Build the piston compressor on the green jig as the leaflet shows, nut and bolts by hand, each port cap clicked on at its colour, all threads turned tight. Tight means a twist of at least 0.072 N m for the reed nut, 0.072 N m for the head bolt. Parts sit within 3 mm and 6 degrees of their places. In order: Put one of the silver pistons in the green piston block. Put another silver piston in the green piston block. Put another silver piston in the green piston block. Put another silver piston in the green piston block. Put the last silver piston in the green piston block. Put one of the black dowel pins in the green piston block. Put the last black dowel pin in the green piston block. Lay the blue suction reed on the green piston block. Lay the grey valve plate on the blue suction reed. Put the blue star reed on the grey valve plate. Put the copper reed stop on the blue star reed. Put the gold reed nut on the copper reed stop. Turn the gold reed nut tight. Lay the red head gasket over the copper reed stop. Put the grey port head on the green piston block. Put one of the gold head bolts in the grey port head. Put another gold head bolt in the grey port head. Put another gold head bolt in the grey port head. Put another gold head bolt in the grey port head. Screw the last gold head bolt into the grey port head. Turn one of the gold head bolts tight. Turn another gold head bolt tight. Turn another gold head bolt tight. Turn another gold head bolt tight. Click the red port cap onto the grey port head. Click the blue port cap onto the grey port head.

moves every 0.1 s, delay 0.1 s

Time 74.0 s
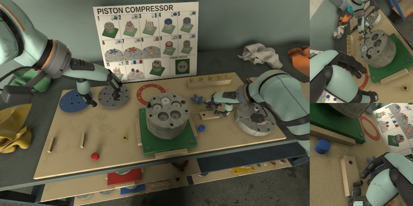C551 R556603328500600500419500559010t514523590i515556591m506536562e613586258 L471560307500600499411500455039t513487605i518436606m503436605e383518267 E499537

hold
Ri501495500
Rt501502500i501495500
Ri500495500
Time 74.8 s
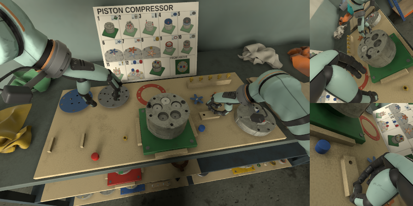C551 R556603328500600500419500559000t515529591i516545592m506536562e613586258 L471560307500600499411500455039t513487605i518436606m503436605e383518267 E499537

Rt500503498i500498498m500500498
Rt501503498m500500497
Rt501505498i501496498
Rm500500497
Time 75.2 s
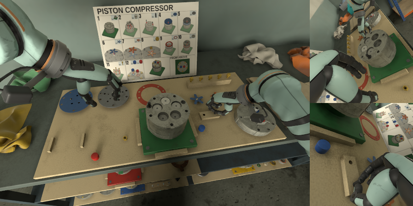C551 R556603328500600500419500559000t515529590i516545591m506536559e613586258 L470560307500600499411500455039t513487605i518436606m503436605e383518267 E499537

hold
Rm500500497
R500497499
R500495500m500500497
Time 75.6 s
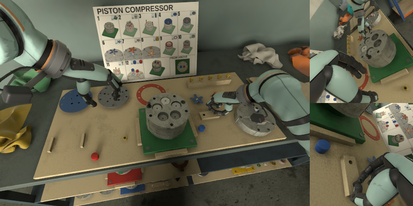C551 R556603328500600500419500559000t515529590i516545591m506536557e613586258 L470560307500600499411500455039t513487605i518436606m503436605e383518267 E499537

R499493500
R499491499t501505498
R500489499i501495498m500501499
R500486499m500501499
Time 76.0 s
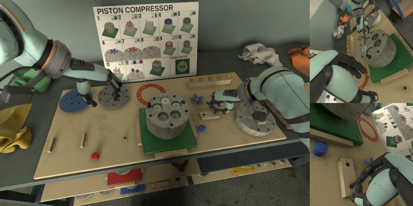C551 R556601328500600500419500559000t515530590i516545592m506536554e613585259 L470560307500600499411500455039t513487605i518436606m503436605e383518267 E499537

R497481498m500501499e500492508
R494474498e500488512
R490466497t500503498i499497498e501480517
R485459496m500500501e500475520
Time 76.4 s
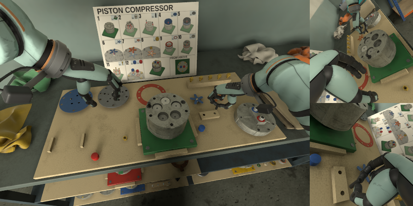C552 R554589327500600500419500559000t515529590i516545592m506538553e615577264 L470560307500600499411500455039t513487605i518436606m503436605e383518267 E499537

R480457495i500497498m500500502e497473523
R475460493t501504499e493474524
R468469491i501496498m499500500e488479525
R461479490t501505498m500500499e482485525
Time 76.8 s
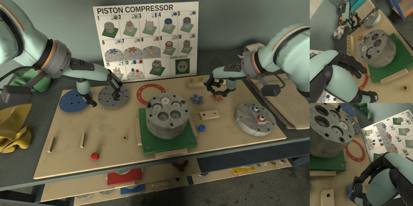C552 R545574325500600500419500559000t515530590i516544592m506538555e614568272 L471560307500600499411500455039t513487605i518436606m503436605e383518267 E499537

R458490490i501495497e478494524
R459497490t500506497i501494496m500500499e476499521
R467501491m500500499e479502516
R476501493i501493496e484503511
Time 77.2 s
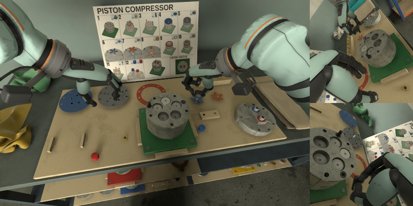C552 R525571321500600500419501559000t515530590i516544592m505538554e603563284 L471560307500600499411500455039t513487605i518436606m503436605e383518267 E499537

R488500495i501494497e490503506
R497499498t501503499i501496498
Rm500500501
Rt500503499m500500502
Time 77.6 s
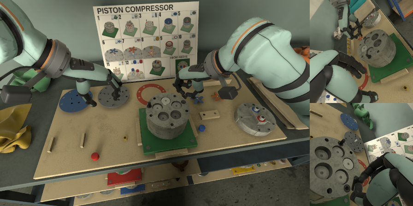C552 R522571320500600500419500559000t516530591i516544592m506538553e601564285 L471560307500600499411500455039t513487605i518436606m503436605e383518267 E499537

hold
R500499499498500502500m500500502
R500499500496500505500
R501499500495500506500
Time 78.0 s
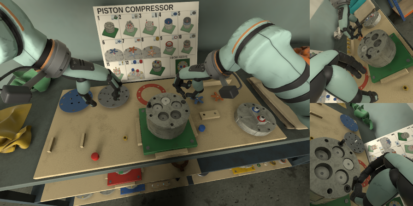C552 R522572320497600497419499559000t515530591i516544592m506537555e601564285 L471560307500600499411500455039t513487605i518436606m503436605e383518267 E499537

R502499500494500507500t500503499i500498499
R501500500493500509500t500503499i500497499
R501500499493500509500t500504498i500496498m500500499
Rt500505498i501496498m500500498
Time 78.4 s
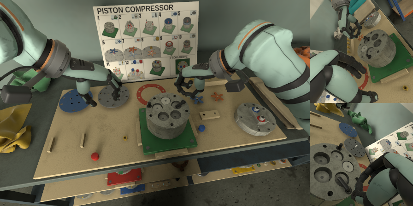C552 R522572320485598488420495559000t515532590i516542591m506537556e602568283 L471560307500600499411500455039t513487605i518436606m503436605e383518267 E499537

R500499499499500501500t501506497i501495497m500500498
Rm500500498
Rt500502499i500499499m500501498
R500499499499502501500t500501500m500500499
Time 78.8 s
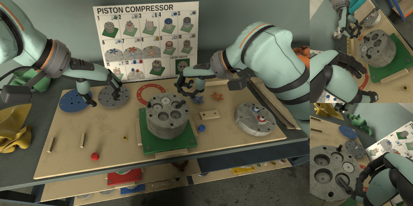C552 R522572320483597485420495559000t515533590i517541591m506538553e602569282 L471560307500600499411500455039t513487605i518436606m503436605e383518267 E499537

R500500498495506504500t500497500i499505500m500499503
R500501497493509506500t500493501i499511501m500500506
R500501497493510507500t500492501i498512501m500499508
R500501497492510507500t500494500m500499506
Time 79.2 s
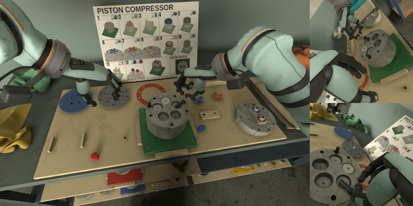C552 R522573319475595480427495568002t515529590i516549591m506537557e603570281 L471560307500600499411500455039t513487605i518436606m503436605e383518267 E499537

R500501498492509506500m500500504
R500502498492509506500
R500502497493510507500
R500502497493510507500
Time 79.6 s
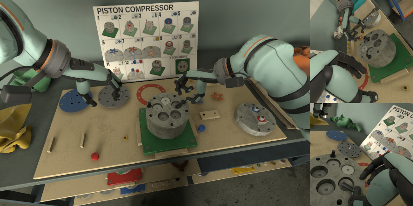C552 R521574319462589473438497578009t515524590i514555592m506537562e605573278 L471560307500600499411500455039t513487605i518436606m503436605e383518267 E499537

R500501497492510507500
R500501497494508505500e500508494
R500500498497504502500
hold
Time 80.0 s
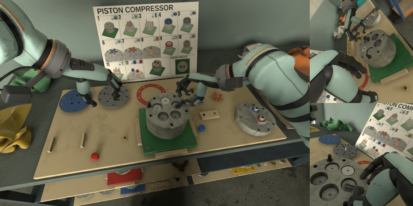C551 R521575318451582471449500586009t515524590i514555592m506537562e607577274 L471560307500600499411500455039t513487605i518436606m503436605e383519267 E499537

hold
R500503499
R501507499
R501508499500501500500
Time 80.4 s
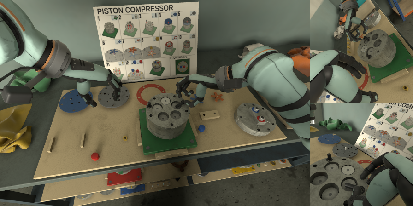C551 R521577318451582471449500586009t515524590i514555592m506537562e607578273 L471560307500600499411500455039t513487605i518436606m503436605e383518267 E499537

R500506498
R499503498
hold
R500500499
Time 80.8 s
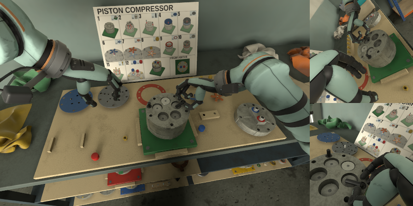C551 R521579318450582471450500587009t515524590i515555591m506537562e607579272 L471560307500600499411500455039t513487605i518436606m503436605e383518267 E499537

Rt500502500i500498500
Rt500505500i501495500
hold
hold
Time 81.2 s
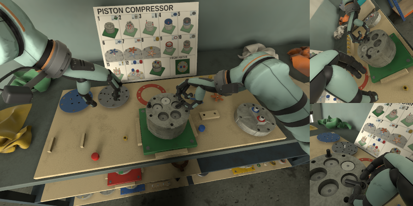C551 R521579318450582471450500587005t515527590i515552591m506537562e607579272 L471560307500600499411500455039t513487605i518436606m503436605e383519267 E499537

Ri500495500
hold
Rt499496500i500495500
Ri500495500
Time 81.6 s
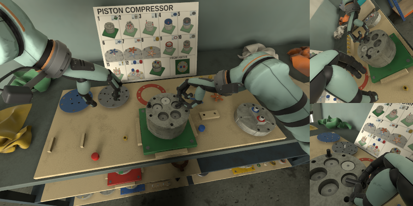C551 R521579318450582471450500587001t515528590i515547592m506537562e607579272 L471560307500600499411500455039t513487605i518436606m503436605e383519267 E499537

Ri501495500
Rt500501500i500500499
Rt500504499i500499498m500500499
Rt500505499i500498498m500500497
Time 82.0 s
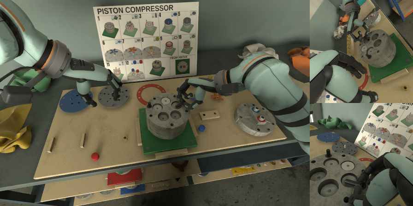C551 R521579318451582471450500587002t515527590i516545591m506537562e607579272 L471560307500600499411500455039t513487605i518436606m503436605e383518267 E499537

hold
Ri501496499m500500497
Rt500504499m500500497
hold
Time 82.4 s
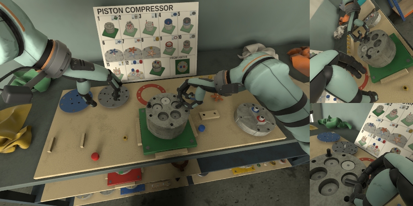C551 R521579318451582471450500587000t515528590i516544591m506537559e607579272 L471560307500600499411500455039t513487605i518436606m503436605e383519267 E499537

Rt500505499m500500497
Ri500496498
R500498499m500500498
R500496499m500500498
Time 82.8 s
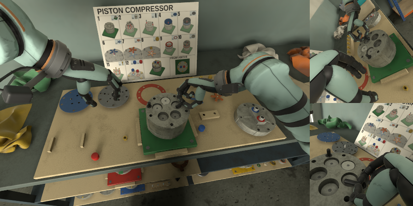C551 R521579318451582471450500587000t515528590i516544591m506537556e607579272 L471560307500600499411500455039t513487605i518436606m503436605e383519268 E499537

R500494499i501496498m500500498
R500494499t500502499i500497499m500500499
R500495499i500498499m500500501
Rm500500502
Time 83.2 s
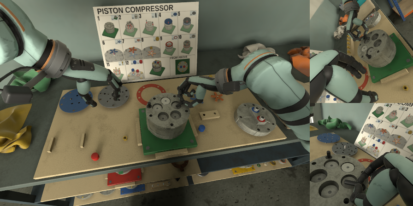C551 R521577318451582471450500587000t515528590i516544592m506537554e607578273 L471560307500600499411500455039t513487605i518436606m503436605e383518267 E499537

Rm500500503
hold
R500498499501499500500
R500497499504497499500
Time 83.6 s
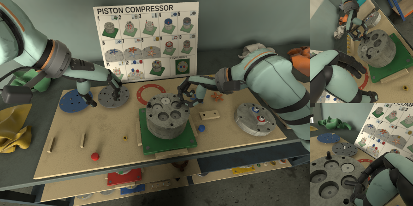C551 R521577318451582471450500586000t514528590i516545592m506537557e607578273 L471560307500600499411500455039t513487605i518436606m503436605e383518267 E499537

R500497500506496497500
R500496500508495496500
R500496500509493495500
R499495500510493495500e494501506
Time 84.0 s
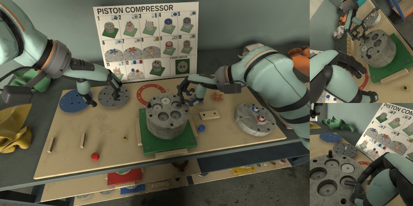C551 R521576318457587476444494582000t514528590i516545592m506537557e607577274 L471560307500600499411500455039t513487605i518436606m503436605e383518267 E499537

R499495501511493495500
R500495501512492494500
R500495500512492494500
R500495499512492494500
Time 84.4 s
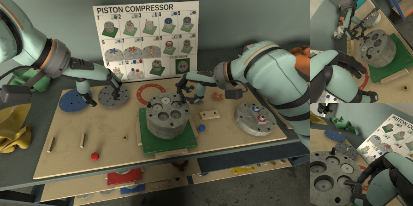C552 R521574319467593487433486573000t514528590i516545592m506537557e605576276 L471560307500600499411500455039t513487605i518436606m503436605e383518267 E499537

R499495499512491494500
R499495499513491493500
R500496499513491493500
R500496499513491494500
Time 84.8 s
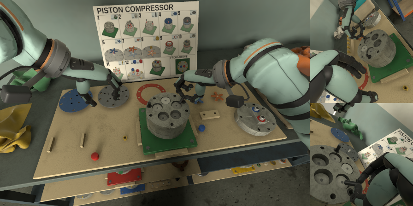C552 R521573320478598504421480558000t514528590i516545592m506537557e604575278 L471560307500600499411500455039t513487605i518436606m503436605e383518267 E499537

R499496499513491494500e494504502
R499496499514490493500e494504502
R500496499514490493500e496503501
R500497498513491493500e497503501
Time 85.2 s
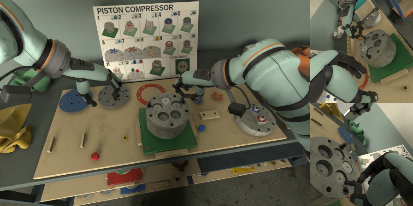C552 R521572321487597522412478541000t514528590i516545592m506537557e602576278 L471560307500600499411500455039t513487605i518436606m503436605e383518267 E499537

R499497498513491493500
R499497498513491494500
R500498497513491494500
R500499497512492494500
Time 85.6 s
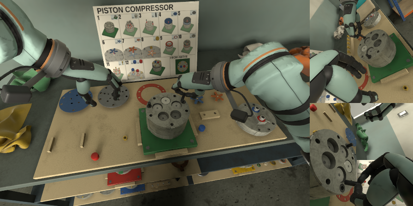C552 R521571321491592538406480526000t514528590i516545592m506537557e602577278 L471560307500600499411500455039t513487605i518436606m503436605e383518267 E499537

R500499497511492494500
R500499497511492494500
R500498498511492495500
R500498498510493495500e497508497
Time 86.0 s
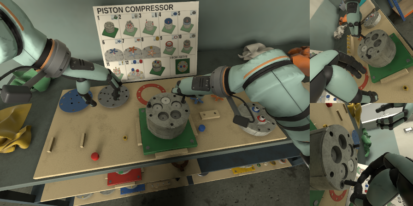C552 R521571320494585552402486511000t514528590i516545592m506537557e602578277 L471560307500600499411500455039t513487605i518436606m503436605e383518267 E499537

R501499498509494495500
R501500498509494496500
R500500498508495496500
R500499498
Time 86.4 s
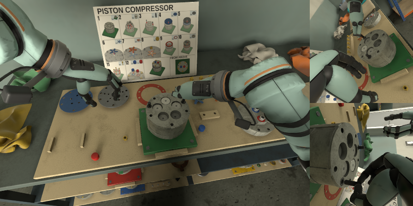C552 R521571321494577563400492500000t514528590i516545592m506537557e601581276 L471560307500600499411500455039t513487605i518436606m503436605e383518267 E499537

R500498498501499499500
R500498499
hold
R500499499
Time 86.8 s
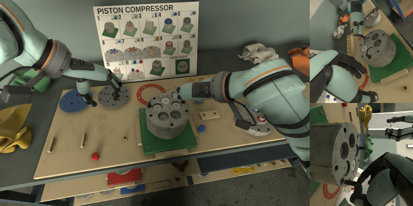C552 R521571320494576565400494498000t514528590i516545592m506537557e602581276 L471560307500600499411500455039t513487605i518436606m503436605e383518267 E499537

R500500498
R500501498
R500502499
R500504499
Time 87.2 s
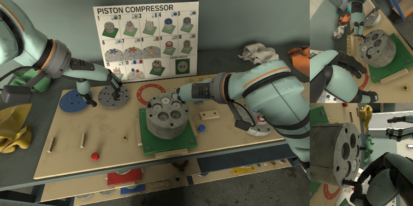C552 R521572320494576565400494498000t514528590i516545592m506537557e602582275 L471560307500600499411500455039t513487605i518436606m503436605e383518267 E499537

R500504499
R500503499
R500502499
hold
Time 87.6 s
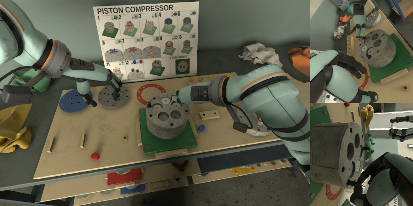C552 R521574320494576565400494498000t514528590i516545592m506537557e601583274 L471560307500600499411500455039t513487605i518436606m503436605e383518267 E499537

hold
hold
R501500499
R501502499
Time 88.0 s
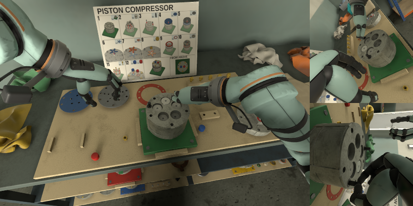C552 R521575320494576565400494498000t514528590i516545592m506537557e601584274 L471560307500600499411500455039t513487605i518436606m503436605e383518267 E499537

R500502499t500501500i500499500
Rt500499500i500501500
Rt500498500
Rt500498500i500502500
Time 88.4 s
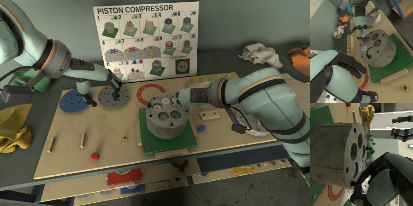C551 R521576320494576565400494498002t514527590i516546592m506537557e601585273 L471560307500600499411500455039t513487605i518436606m503436605e383518267 E499537

Rt500497500i499503500
Rt500495500i499507500m500500501
Rt500495500i499509499m500500502
Rt500498500
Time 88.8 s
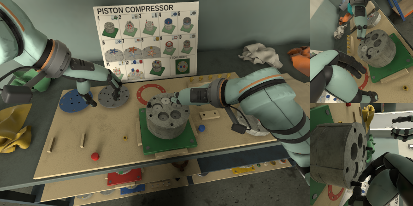C552 R521576320494576565400494498008t514523590i515550592m506537557e601585273 L471560307500600499411500455039t513487605i518436606m503436605e383518267 E499537

Rm499499504
Rt500501500
R500498498
R500496498m500500501
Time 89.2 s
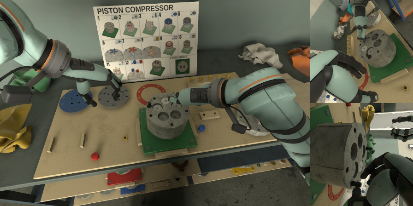C552 R521576320494576565400494498011t514523590i514556591m505536561e601585273 L471560307500600499411500455039t513487605i518436606m503436605e383518267 E499537

R501487499
R503479499499500500500t500497500i500503500
R507481499494502501500t499495500i499505500e504482509
R512486500489505501500e508481506
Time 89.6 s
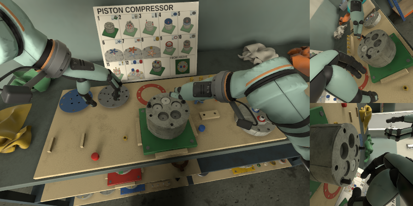C552 R522570320495577564400494499013t514522590i514557591m505536562e602580276 L471560307500600499411500455039t513487605i518436606m503436605e383518267 E499537

R516489499485507501500t500497500e511478504
R518490499484507501500
R518491499484507501500
R518491499484507501500
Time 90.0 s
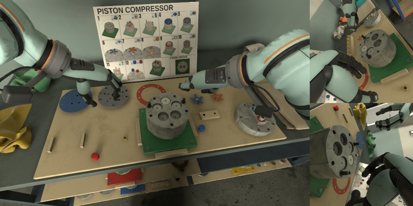C551 R529566320498589545401493510018t514518590i514561591m505536562e607571277 L471560307500600499411500455039t513487605i518436606m503436605e383518267 E499537

R518490500485507501500
R518491500485507501500
R518491500484507501500
R518491500484507501500
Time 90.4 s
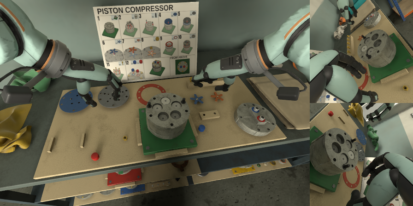C551 R537563319500597522403495523018t514518590i514561591m505536562e613561276 L471560307500600499411500455039t513487605i518436606m503436605e383518267 E499537

R517491499485507501500
R516492499486506501500
R510495499492503501500
R503497499498501500500
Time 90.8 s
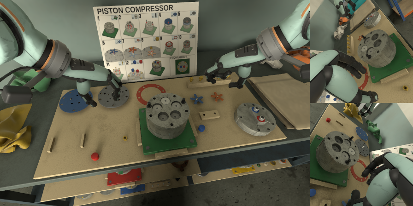C551 R545560318500600501405499532018t514518590i514561591m505536562e617553274 L471560307500600499411500455039t513487605i518436606m503436605e383518267 E499537

hold
hold
R499499499500500500500
hold
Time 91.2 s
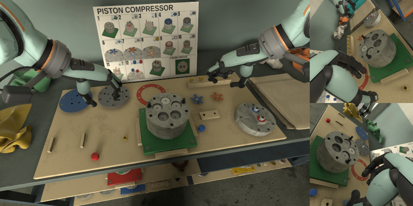C551 R545560318500600500405500533018t514518590i514561591m505536562e617552274 L471560307500600499411500455039t513487605i518436606m503436605e383518267 E499537

Li500499500
Lt500505501i499493501m500508496
Lt499514501i497484501m501520483
Lt500520499i496480499m501525468
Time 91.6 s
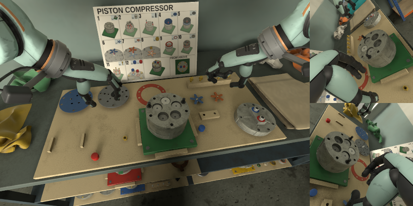C551 R545560318500600500405500533018t514518590i514561591m505536562e617552274 L471560307500600499411500455041t513489605i517431606m503440603e383518267 E499537

Lt500518498i496484497m501518465
Lm501508475
hold
Lt500502499m501501495
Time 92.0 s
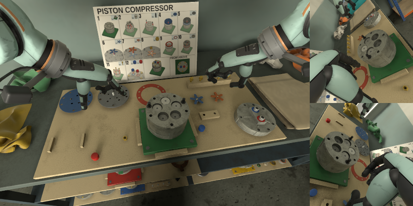C551 R545560318500600500405500533018t514518590i514561591m505536562e617552274 L471560307500600499411500455059t513509604i513412604m505463565e383518267 E499537

Lm500500498
Re502495499
Re507478494
Re511466489
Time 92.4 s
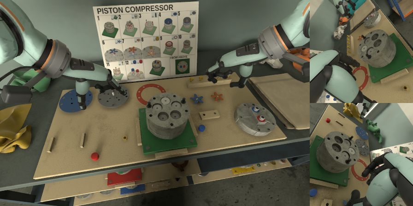C552 R545560318500600500405500533018t514518590i514561591m505536562e617551273 L471560307500600499411500455060t513510603i513412604m505463562e383518267 E499537

Re509462488
Re506463488
Re503467490
Re501471492
